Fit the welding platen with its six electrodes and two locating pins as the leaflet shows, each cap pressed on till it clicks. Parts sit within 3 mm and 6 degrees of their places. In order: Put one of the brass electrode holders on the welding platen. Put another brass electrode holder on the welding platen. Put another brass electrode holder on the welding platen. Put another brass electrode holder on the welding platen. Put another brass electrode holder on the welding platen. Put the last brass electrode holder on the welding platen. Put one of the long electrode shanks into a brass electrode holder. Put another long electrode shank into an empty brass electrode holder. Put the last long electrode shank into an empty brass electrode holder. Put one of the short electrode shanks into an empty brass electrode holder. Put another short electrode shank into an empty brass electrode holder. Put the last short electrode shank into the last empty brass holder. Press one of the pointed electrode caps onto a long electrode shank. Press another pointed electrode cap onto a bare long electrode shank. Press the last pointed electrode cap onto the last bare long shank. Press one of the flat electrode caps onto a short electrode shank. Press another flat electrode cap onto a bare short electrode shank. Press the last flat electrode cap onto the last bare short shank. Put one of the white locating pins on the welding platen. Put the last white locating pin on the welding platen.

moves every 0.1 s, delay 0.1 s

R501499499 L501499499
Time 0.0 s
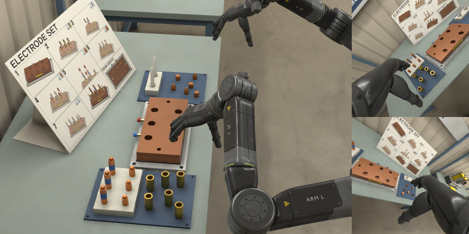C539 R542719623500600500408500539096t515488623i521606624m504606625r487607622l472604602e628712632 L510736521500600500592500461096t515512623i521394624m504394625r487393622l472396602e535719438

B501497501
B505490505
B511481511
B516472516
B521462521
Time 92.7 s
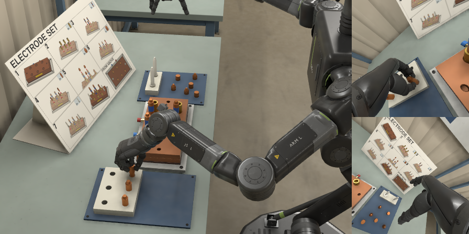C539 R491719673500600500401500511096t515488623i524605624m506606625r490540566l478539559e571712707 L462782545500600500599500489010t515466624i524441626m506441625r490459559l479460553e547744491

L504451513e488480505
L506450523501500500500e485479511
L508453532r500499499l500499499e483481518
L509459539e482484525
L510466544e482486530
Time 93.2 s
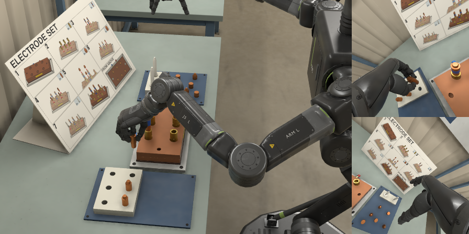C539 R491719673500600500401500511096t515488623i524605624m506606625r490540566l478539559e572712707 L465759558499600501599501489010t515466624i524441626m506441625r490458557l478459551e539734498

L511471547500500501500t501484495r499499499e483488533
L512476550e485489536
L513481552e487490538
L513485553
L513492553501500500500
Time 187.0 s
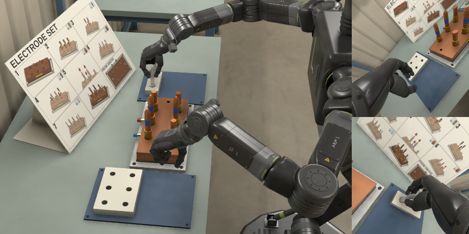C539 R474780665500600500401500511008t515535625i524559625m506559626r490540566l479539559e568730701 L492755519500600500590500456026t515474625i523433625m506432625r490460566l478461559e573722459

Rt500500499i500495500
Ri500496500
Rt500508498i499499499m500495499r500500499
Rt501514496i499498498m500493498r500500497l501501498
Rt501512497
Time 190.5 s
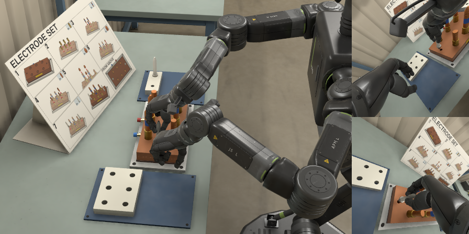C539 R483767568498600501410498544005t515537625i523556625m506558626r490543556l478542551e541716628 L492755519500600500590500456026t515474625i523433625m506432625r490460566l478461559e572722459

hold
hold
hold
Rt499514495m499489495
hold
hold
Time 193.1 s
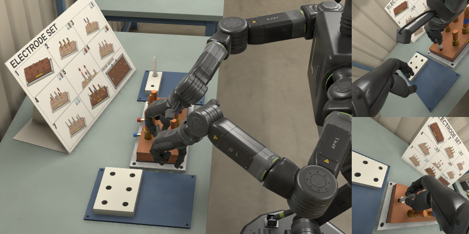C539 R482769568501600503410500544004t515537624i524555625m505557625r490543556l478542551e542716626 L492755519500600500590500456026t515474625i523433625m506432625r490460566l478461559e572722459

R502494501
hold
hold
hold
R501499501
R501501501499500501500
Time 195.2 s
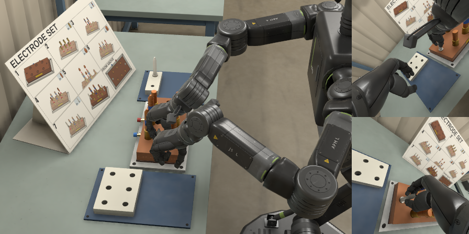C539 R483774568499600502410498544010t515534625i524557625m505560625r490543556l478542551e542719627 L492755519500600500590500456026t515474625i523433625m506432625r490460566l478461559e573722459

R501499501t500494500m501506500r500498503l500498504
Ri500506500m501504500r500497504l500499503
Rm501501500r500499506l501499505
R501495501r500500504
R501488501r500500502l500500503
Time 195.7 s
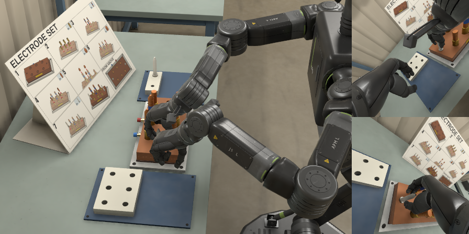C539 R482774568499600502410498544022t515528624i524565625m506565625r490541563l479540557e542719627 L492755519500600500590500456026t515474625i523433625m506432625r490460566l478461559e573722459

R501477501r500500502l500500502
R501467501r500500502
R501460508500499500500r500500502
R501457521500497500500r500500502l501500501
R500462536499495500500e496483539
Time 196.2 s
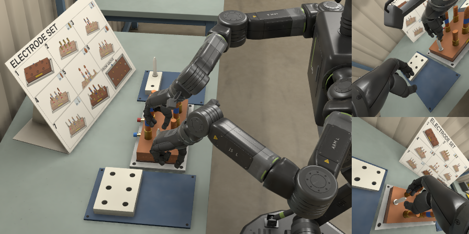C539 R482758571499600502410498543022t515528624i524565625m506565625r490541565l478540559e541710632 L492755519500600500590500456026t515474625i523433625m506432625r490460566l478461559e573722459

R499471548499494500500e498488550
R498481554499494499500l500499501e501495553
R498487556500495499500
R499492557500495499500
R499495557500495500500
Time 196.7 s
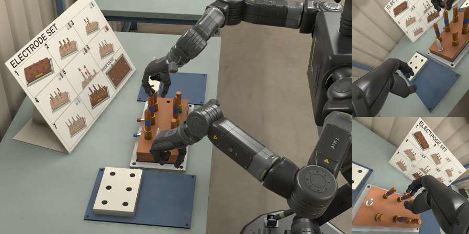C539 R481748598499600501406499534022t515528624i524565625m506565625r490541566l479539560e542706659 L492755519500600500590500456026t515474625i523433625m506432625r490460566l478461559e573722459

R499498557500494500500
R498500558500494500500
R498502558499495499500
R498503558499495499500
R499505558500495500500
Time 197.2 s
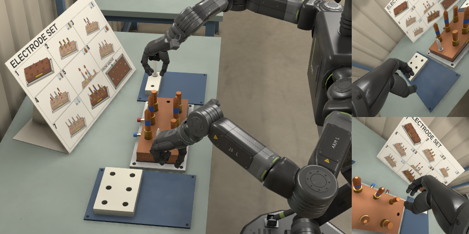C539 R479749627500600501403500524022t515528624i524565625m506565625r490541566l479539560e552707684 L492755519500600500590500456026t515474625i523433625m506432625r490460566l478461559e573722459

R499506557500495500500
R499508556499495500500
R498508557499494500500
R498511558500494500500
R498513557500495500500
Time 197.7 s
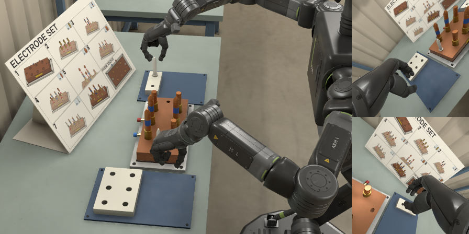C539 R478753656500600500401500514022t515528624i524565625m506565625r490541566l479539560e565711701 L492755519500600500590500456026t515474625i523433625m506432625r490460566l478461559e573722459

R499515554500496500500
R499517551
R499518546
R499518540
R500516527
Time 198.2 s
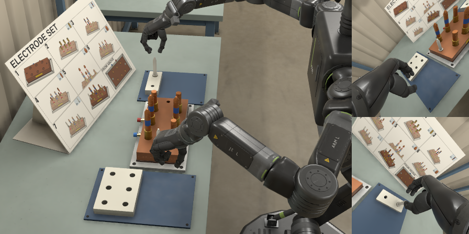C539 R476762680500600500401500511022t515528624i524565625m506565625r490541566l479539560e574715708 L492755519500600500590500456026t515474625i523433625m506432625r490460566l478461559e573722459

R501513510
R501507499500500500500
R501503497
hold
hold
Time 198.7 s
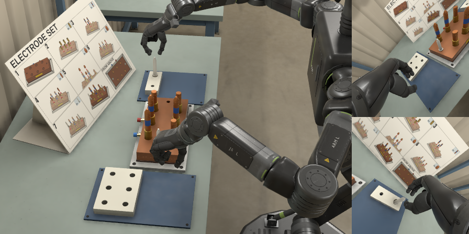C539 R476767683500600500401500511022t515528624i524565625m506565625r490541566l479539560e574717709 L492755519500600500590500456026t515474625i523433625m506432625r490460566l478461559e573722459

hold
R501506500
R501515499
R501521499
R501521500
R501519501
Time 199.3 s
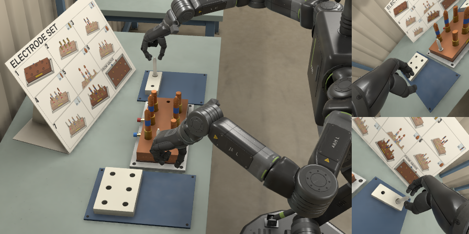C539 R476774682500600500401500511022t515528624i524565625m506565625r490541566l479539560e574720708 L492755519500600500590500456026t515474625i523433625m506432625r490460566l478461559e573722459

R501516501t500503500i500498500m500497500
R501512500t500505500i500496500m500495500
R502508499t500505500m500495500
R501503500t500505500i500496500m500495500
Rt500505500i500496500m500495500
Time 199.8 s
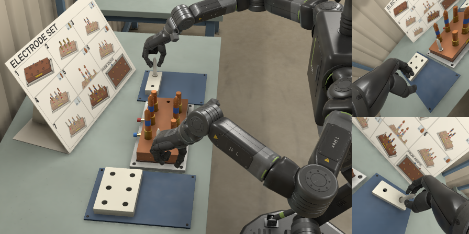C539 R476780683500600500401500511012t515533625i524561625m506560625r490541566l479539560e574722708 L492755519500600500590500456026t515474625i523433625m506432625r490460566l478461559e573722459

Rt500505500i500496500m500495500
Rt500501500i500496500m500495500
Rt500500499m500500499
Rt500507497i499498499m500498498r500500499l500500499
Rt501514496i499497499m500496498r500500497l501500497
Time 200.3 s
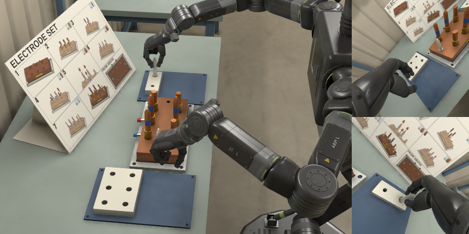C539 R476780683500600500401500511007t515534624i524557625m506557625r490541566l479539560e574722708 L492755519500600500590500456026t515474625i523433625m506432625r490460566l478461559e573722459

R501499499t501515496i498496499m500494498
Rt501511497i499496498m500495498r500500497l501501497
R501500499t501509497i499494497r500500497l501500497
hold
Ri499495498r500500497l500500498
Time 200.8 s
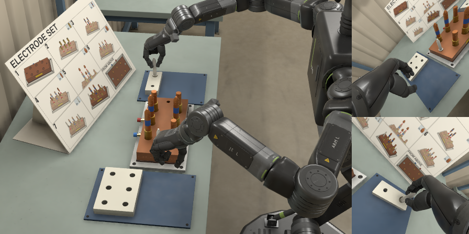C539 R476780682500600500401500511005t515537624i524558625m506556625r490540561l480539555e574722708 L492755519500600500590500456026t515474625i523433625m506432625r490460566l478461559e573722459

Rt501510497r500500497l500500498
R501496500
R501489500t501511497m500495498r500501497l500501498
R501479500i498494499
R502470498
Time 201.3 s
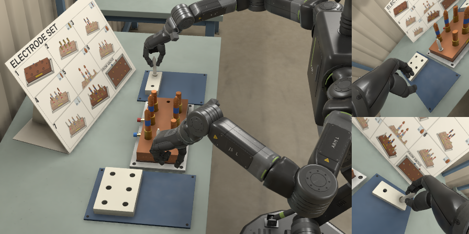C539 R476777682500600500401500511005t515537624i524559625m506556625r490541557l479540552e574721708 L492755519500600500590500456026t515474625i523433625m506432625r490460566l478461559e573722459

R504464491t501512496i498493498m499494497r499501499l500501499
R507463479t501513495i499492497m499493497
R509467467500500501500r499501499l500501499
R511475458r500501499l500501499
R513483453
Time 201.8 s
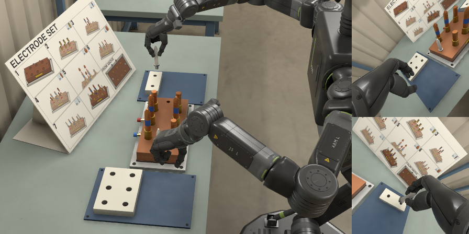C539 R480761670499600500401499511004t515537624i524558625m506555625r490542556l478541551e573715708 L492755519500600500590500456026t515474625i523433625m506432625r490460566l478461559e573722459

R513489451501500500500
R513495451
R514500451500500501500
R514504452
R513509455
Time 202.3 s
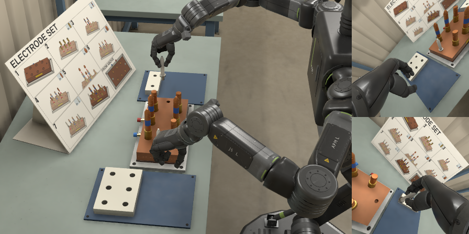C539 R486759645498600501401498511004t515537624i524558625m506555625r490543556l478542551e565715701 L492755519500600500590500456026t515474625i523433625m506432625r490460566l478461559e573722459

R511513460
R510517467
R507516479
R503512493
R501507503
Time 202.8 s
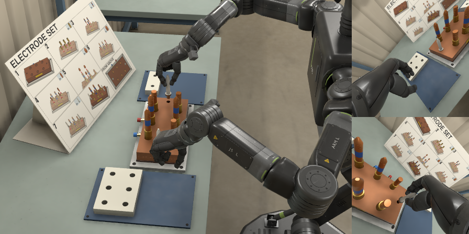C539 R490767631498600501401498511004t515537624i524558625m506555625r490543556l478542551e559719695 L492755519500600500590500456026t515474625i523433625m506432625r490460566l478461559e573722459

hold
R501500502
hold
hold
R501500501
R502502502500500502500
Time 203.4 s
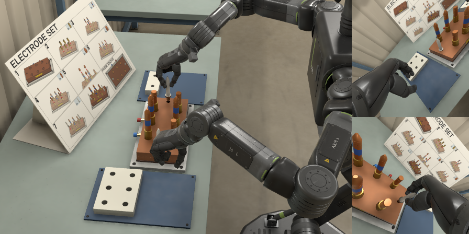C539 R490768632498600501401498511004t515537624i524558625m506555625r490543556l478542551e560719695 L492755519500600500590500456026t515474625i523433625m506432625r490460566l478461559e573722459

R503504502
R502504502499500502500
R501504501
R501505501
R501505501
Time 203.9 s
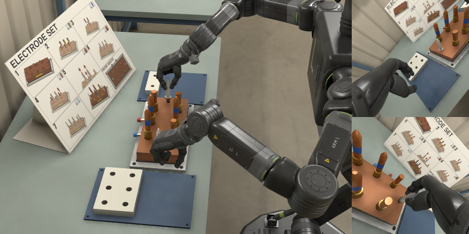C539 R490771632496600500401496511004t515537624i524558625m506555625r490543556l478542551e561721696 L492755519500600500590500456026t515474625i523433625m506432625r490460566l478461559e573722459

R501505501
R501504501
R501504501
R501504501t500508498i499495499m500497499
R501503500t500501500i500499500m500499500
